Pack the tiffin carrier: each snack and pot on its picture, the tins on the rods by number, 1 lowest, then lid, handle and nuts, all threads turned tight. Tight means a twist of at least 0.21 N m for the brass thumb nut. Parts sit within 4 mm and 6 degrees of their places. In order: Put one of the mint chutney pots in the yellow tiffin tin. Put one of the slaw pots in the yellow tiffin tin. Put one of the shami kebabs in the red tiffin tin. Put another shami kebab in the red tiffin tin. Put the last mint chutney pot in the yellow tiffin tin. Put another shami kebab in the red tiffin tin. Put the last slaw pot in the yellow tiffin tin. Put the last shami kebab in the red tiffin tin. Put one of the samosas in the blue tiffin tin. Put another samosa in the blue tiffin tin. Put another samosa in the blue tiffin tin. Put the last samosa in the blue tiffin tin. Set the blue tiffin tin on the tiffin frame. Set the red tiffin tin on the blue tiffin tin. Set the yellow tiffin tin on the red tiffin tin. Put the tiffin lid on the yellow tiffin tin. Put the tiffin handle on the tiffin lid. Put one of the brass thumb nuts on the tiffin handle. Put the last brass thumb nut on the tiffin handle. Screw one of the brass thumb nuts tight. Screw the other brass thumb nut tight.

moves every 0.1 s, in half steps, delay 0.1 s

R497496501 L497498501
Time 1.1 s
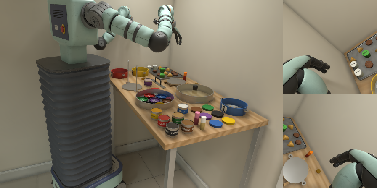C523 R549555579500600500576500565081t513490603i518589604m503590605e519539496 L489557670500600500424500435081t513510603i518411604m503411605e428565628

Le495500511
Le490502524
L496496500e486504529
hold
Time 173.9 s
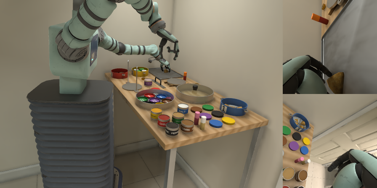C523 R530551473494598479597500476028t512511605i512567605m506536562e480489420 L553624673519591536412500547029t512489605i513432605m505463562e461574637

Lt500496500i500505500
Lt500496500
Lt501499500i500501500
Lt501495499i500504500m500500499
Lt501494499m500500497
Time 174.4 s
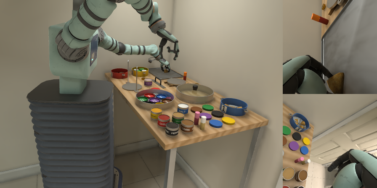C523 R530551473494598479597500476028t512511605i512567605m506536562e480489420 L553624673519591536412500547023t512486605i513437605m505463562e461574637

L498488499t501493499i501506499
L498476499t501495499i501505499m500500497
L497458498m500500498
L497440498m500500498
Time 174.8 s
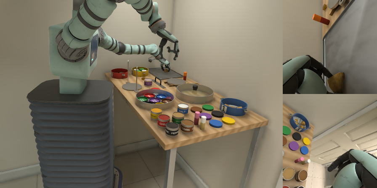C523 R530551473494598479597500476028t512511605i512567605m506536562e480489420 L553622673519591536412500547021t512484604i513438605m506463559e460574637

L497424498
L497412498t500497500
L498408499t500498500i500501500
L499412497t499498501i499502501m500500505
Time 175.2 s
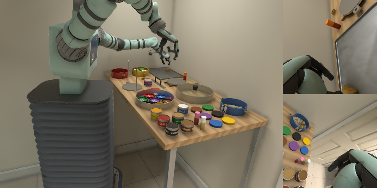C523 R530551473494598479597500476028t512511605i512567605m506536562e480489420 L552607673519591536412500547015t513480604i513442605m506463557e458567641

L499444497t499498501
Lt500497501i500503501
Lt500495500i500505500
L498496499t500495500i500506500
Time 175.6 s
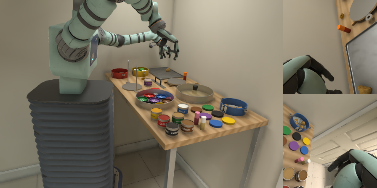C523 R530551473494598479597500476028t512511605i512567605m506536562e480489420 L553595673519591536412500547012t512478605i513444606m506464562e458562643

Lt500495500i500506500
Lt500495500i501506500
Lt500495500i501507500
Lt500495500i501507500
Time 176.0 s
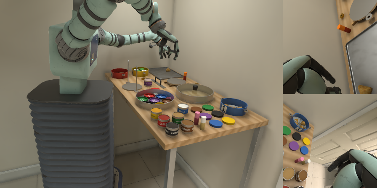C523 R530551473494598479597500476028t512511605i512567605m506536562e480489420 L553595673519591536412500547003t513472605i513450606m506463562e458562643

Lt500495500i501506499
L499496494500496500500t500505500i499493499
L499494490500492500500t500512500i498483501
L500492481500484500500t500517500i499480500
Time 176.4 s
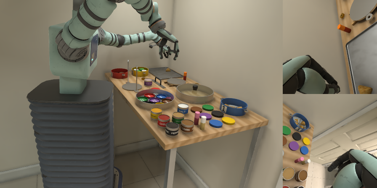C523 R530551473494598479597500476028t512511605i512567605m506536562e480489420 L553595672519591536411500546000t513469605i514456606m506463562e458562643

L502492471500474500500t500518500i500480500
L503490464500468500500t500514499i500487499
L505490463500466500500
L507490462500466500500
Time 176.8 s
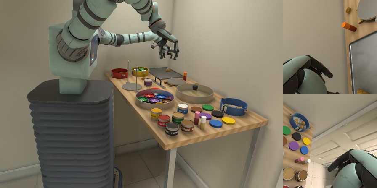C523 R530551473494598479597500476028t512511605i512567605m506536562e480489420 L554594667512591539404500529027t513488605i513433606m506463562e456560644

L507490462500466500500
L506490464500464500500
L505490463500464500500
L505490463500464500500
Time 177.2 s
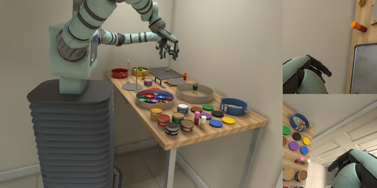C523 R530551473494598479597500476028t512511605i512567605m506536562e480489420 L555593660501591541400500503032t513491604i513430605m506463562e459560643

L506490464500464500500
L507490462498464499500
L506490464498464499500
L505490463500464500500
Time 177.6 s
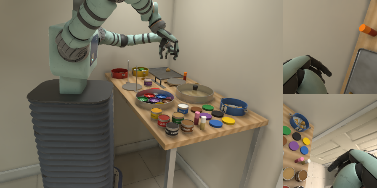C523 R530551473495598479597500476028t512511605i512567605m506536562e480489420 L556592653491591540402500479032t513492604i513430605m506463562e466561639

L505490463500464500500
L506490464500466500500
L506490464502466501500
L505490465502466501500
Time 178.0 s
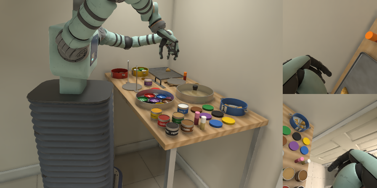C523 R530551473494598479597500476028t512511605i512567605m506536562e480489420 L558590644480592535413500450032t513492604i513430605m506463562e475563633

L504490467500468500500
L503492473500474500500
L500494481500482500500
L497494489500490500500
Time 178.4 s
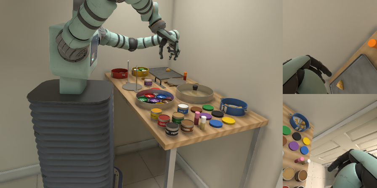C523 R530551473494598479597500476028t512511605i512567605m506536562e480489420 L559589637472591530428500431032t513492604i513430605m506463562e483565625

hold
hold
hold
hold
L498498499
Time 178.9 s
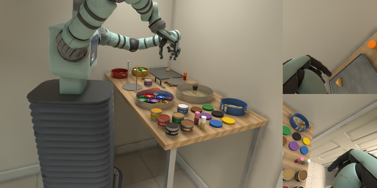C523 R530551473495598479597500476028t512511605i512567605m506536562e480489420 L559589636471591528431500428032t513492604i513430605m506463562e485565623

L497498501
hold
L497496498500498500500
hold
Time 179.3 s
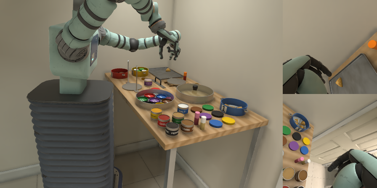C523 R530551473494598479597500476028t512511605i512567605m506536562e480489420 L559589636471591528431500428032t513492604i513430605m506463562e485565623

hold
B499502495
B497509482
B494519465
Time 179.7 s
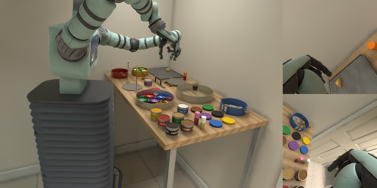C523 R529552472494598480597501475028t512511605i512567605m506536562e479489420 L561589635471591528430500428032t513492604i513430605m506463562e485565623

L494498506 B492527451
B491531442
B491532440
B491530444
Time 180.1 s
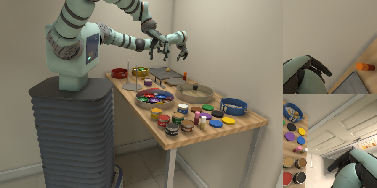C523 R517551468491598481592500460028t512511605i512567605m506536562e462489423 L574589624476591532420500440032t513492604i513430605m506463562e496565623

B493524455
B495515471
B498506488
hold
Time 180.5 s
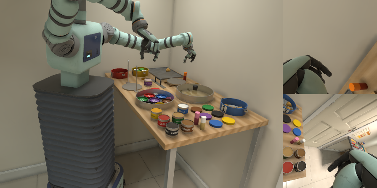C523 R508551466489598482586500449028t512511605i512567605m506536562e446489429 L583589614479591535414500450032t513492604i513430605m506463562e508565622

hold
hold
hold
hold
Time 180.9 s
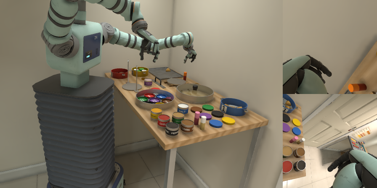C523 R508552465489598482586501450028t512511605i512567605m506536562e446489429 L583589613479591535414500450032t513492604i513430605m506463562e508565622

hold
hold
hold
L491500514500496500500
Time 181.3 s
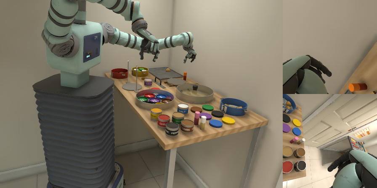C523 R508551465489598482586500450028t512511605i512567605m506536562e446489429 L583589613479591535414500450032t513492604i513430605m506463562e508565622

L483506534500490500500
L472514560500482500500
L464520579500474500500
L461524591500472500500
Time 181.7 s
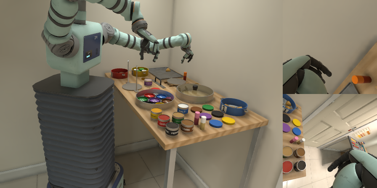C523 R508551465489598482586500450028t512511605i512567605m506536562e446489429 L579592623476591533419500441032t513492604i513430605m506463562e505566626

L459524595500472500500
L459524595500470500500
L459524595502470501500
L459524595503470499500
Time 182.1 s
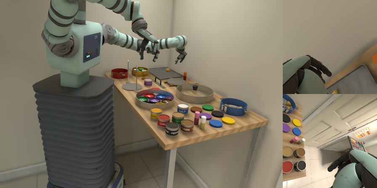C523 R508551465489598482586500450028t512511605i512567605m506536562e446489429 L570598644469591526435499424032t513492604i513430605m506463562e498568636

L460526593501470498500e476492530
L461530591500472500500
L461534589502472501500
L464538584502474501500
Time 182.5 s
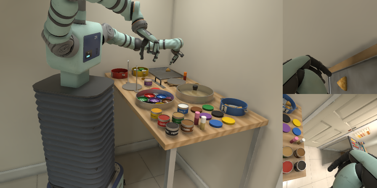C523 R508551465489598482586500450028t512511605i512567605m506536562e446489429 L562606665464591519453500412032t513492604i513430605m506463562e492567643

L469540572500478500500
L476534549501484498500
L485522528501492498500
L491510511
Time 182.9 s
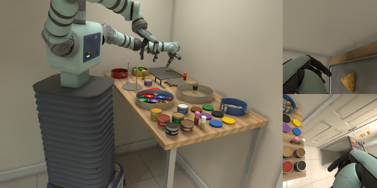C523 R508551465489598482586500450028t512511605i512567605m506536562e446489429 L556614679461591513467500406032t513492604i513430605m506463562e490568644

hold
hold
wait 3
L498496496500498500500
L498494496
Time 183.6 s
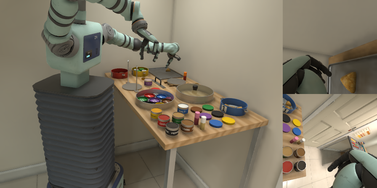C523 R508551465489598482586500450028t512511605i512567605m506536562e446489429 L555615680461591513467500405032t513492604i513430605m506463562e490568644

hold
hold
hold
L497506501
L499518502501502498500
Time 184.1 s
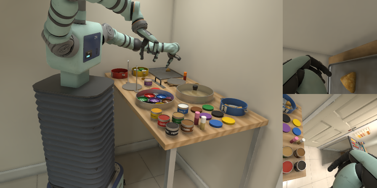C523 R508551465489598482586500450028t512511605i512567605m506536562e446489429 L555615680461591513468500405032t513492604i513430605m506463562e490568644

L499526502
L497530501
L497524498
L497514498
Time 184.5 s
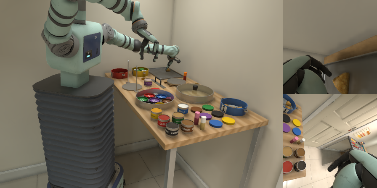C523 R508551465489598482586500450028t512511605i512567605m506536562e446489429 L556621680462591513467500405032t513492604i513430605m506463562e490570642

hold
hold
Lt500496500i500503500
Lt500494500i500505500
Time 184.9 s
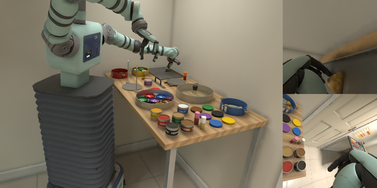C523 R508551465489598482586500450028t512511605i512567605m506536562e446489429 L555624680462591514467500405032t513492604i513430605m506463562e491571642

Li500505500
Lt500495500i500505500
Lt500496500i500505500
Lt500496500i500505500
Lt500499500i500502500
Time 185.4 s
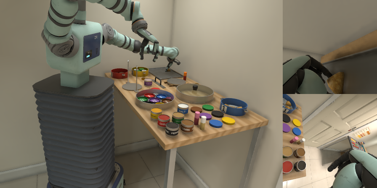C523 R508551465489598482586500450028t512511605i512567605m506536562e446489429 L555624680462591514467500405023t512486604i512437605m506463562e491571642

Lt501495500i501505500m500500498
Li501505499m500500497
L498490499t501494499i501506499
L498480499t501494499i501506499m500500497
L497464498t500495500i500504500
L497452498m500500498
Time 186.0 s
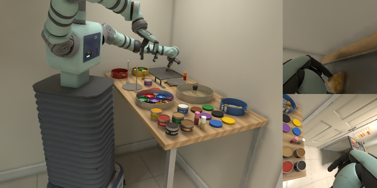C523 R508551465489598482586500450028t512511605i512567605m506536562e446489429 L556622680462592514467500406022t513485604i513438605m506463559e491570642

L497446498
L497448498t500496499
L497460498
L496474500
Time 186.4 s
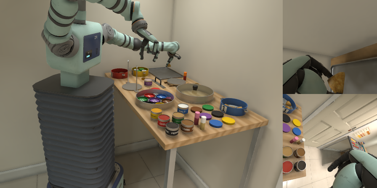C523 R508551465489598482586500450028t512511605i512567605m506536562e446489429 L556612680462592514467500406021t513484605i512437606m506463557e489567645

L498486499
hold
L497496498
hold
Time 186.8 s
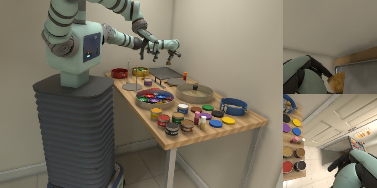C523 R508551465489598482586500450028t512511605i512567605m506536562e446489429 L556609680462591513467500405022t513484604i512437606m506463557e490566645

L497494498
L500490488500504500500
L504486474500512500500
L510478457500522500500e496496507
L517472442500530500500e499494506
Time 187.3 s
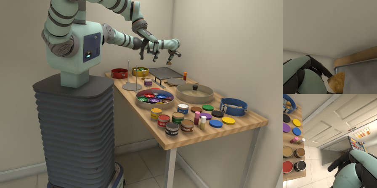C523 R508551465489598482586500450028t512511605i512567605m506536562e446489429 L556608679462591514465500406022t513484604i512437606m506463557e489566646

L521470433500534500500
L522470431500536500500
L522476431500536500500
L522480431500534500500
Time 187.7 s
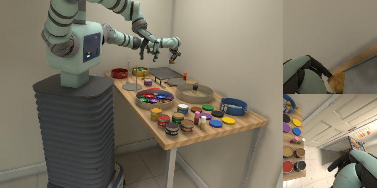C523 R508551465489598482586500450028t512511605i512567605m506536562e446489429 L562602665467591525441501419022t513484604i512437606m506463557e488566647

L522482431498534499500t499495500i501506499
L520482430498536499500t499496500i501505499
L520482430500536500500
L522482431499536502500t500495499
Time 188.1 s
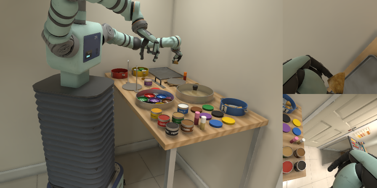C523 R508551465489598482586500450028t512511605i512567605m506536562e446489429 L567599650475591533421501438022t512485605i513438606m506463557e489566646

L522482431497536501500
L521480433498536499500
L521480433500536500500
L519482432500536500500
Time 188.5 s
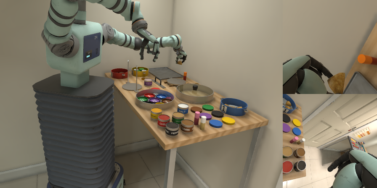C523 R508551465489598482586500450028t512511605i512567605m506536562e446489429 L573596635485591538407500462022t512485604i513438605m506463557e492566643

L519482432498534499500
L521482433498534499500
L521482433500536500500
L521482433500536500500
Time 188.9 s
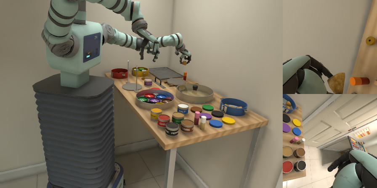C523 R508551465489598482586500450028t512511605i512567605m506536562e446489429 L579593620495591541401500489021t512485604i513438605m506463557e496566639

L521482433498536499500
L521482433498536499500t501496500
L519484436500534500500
L516486444500530500500
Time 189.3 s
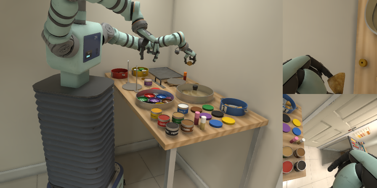C523 R508551465489598482586500450028t512511605i512567605m506536562e446489429 L585589605506591540401500516022t512485604i513438605m506463557e500566633

L512488458498522499500
L507488474498516499500
L500492488
hold
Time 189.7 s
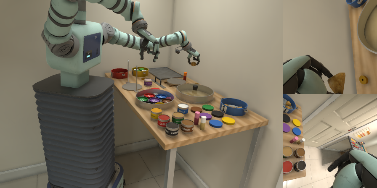C523 R508551465489598482586500450028t512511605i512567605m506536562e446489429 L588587595513591539406499534022t513485605i513438605m506463557e503565629

hold
hold
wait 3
L499498502
hold
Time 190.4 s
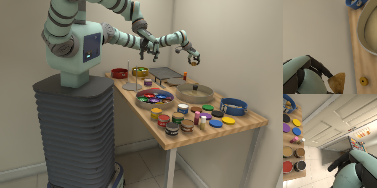C523 R508551465489598482586500450028t512511605i512567605m506536562e446489429 L588587595514591538406500534022t513485605i513438605m506463557e503565629

hold
hold
B502498500
B506492500
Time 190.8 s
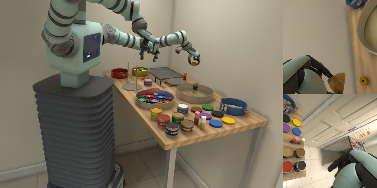C523 R508551465489598482586500450028t512511605i512567605m506536562e446489429 L588588595514591538406500534022t513485605i513438605m506463557e503566629

L498496496t502495499i500504499 B512484500
B519476501
B526468501
B531461500
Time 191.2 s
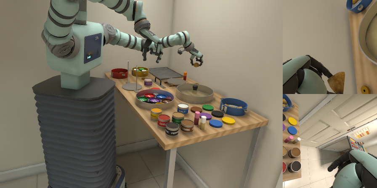C523 R511551459489598481586500450028t512511605i512567605m506536562e449489421 L591587589514592538406500534022t514485604i513438605m506463557e507566621

B534456500
Lt499496500i500504500 B537452501
B539450501
B540449501
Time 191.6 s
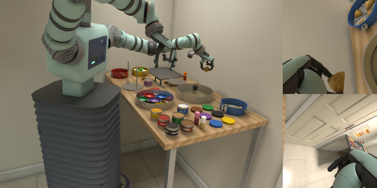C523 R523551432489598482587500450028t512511605i512567605m506536562e459489399 L602588562514591538406500534022t514485604i512437605m506463557e516566599

B540450501
B539451501
B536454500
B533458500
